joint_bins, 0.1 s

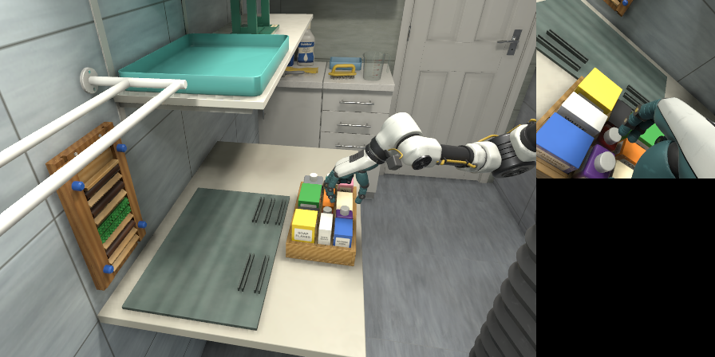R joints -6 37 120 17 -76 32, 417 -384 139, 1 -3 -100, 97 -26 2, 50, tips 15 15 125, 24 80 126, 6 80 126, -10 40 64, -22 40 58. Torso joints 437. Base. Camera 660 377 696, -4 -84 -54, -100 6 -2

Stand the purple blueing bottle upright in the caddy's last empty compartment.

130 139 121 137 133 129 255 128 127 127 128 129 127 128 133 127 128 128 129 128 128 128 128 128 128 128
